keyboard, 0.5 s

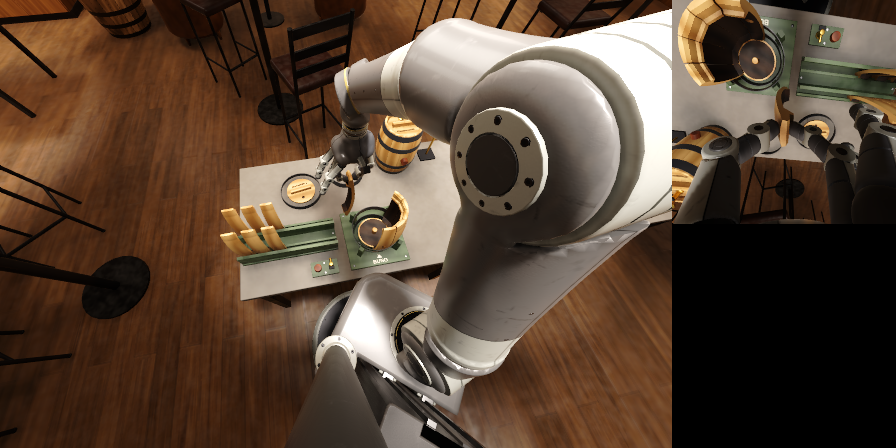R 44 570 428, 0 100 0, -97 0 -25, 9, tips 0 -18 175, 30 94 176, 0 15 177, -30 94 176. Base. Camera 917, 0 91 42, 100 0 0

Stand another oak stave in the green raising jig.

> d96 w14 q42 x9
